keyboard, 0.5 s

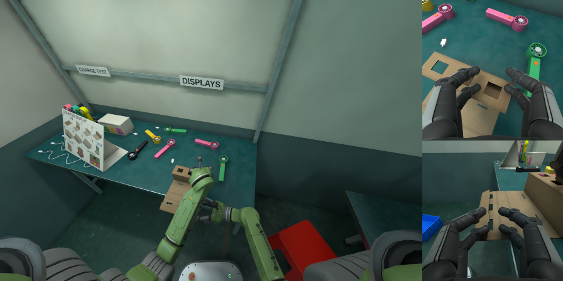R -71 732 264, -91 31 26, 27 -2 96, 20, tips 19 -18 147, 18 18 146, -18 19 147, -18 -14 145. L -54 668 439, -7 73 68, 99 0 11, 45, tips 18 30 147, 18 -31 147, -18 -30 146, -18 30 147. Base. Camera 767, 0 70 71, 100 0 0

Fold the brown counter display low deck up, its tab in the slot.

R> f2 i3 l1 x1 ring 0 -6 4
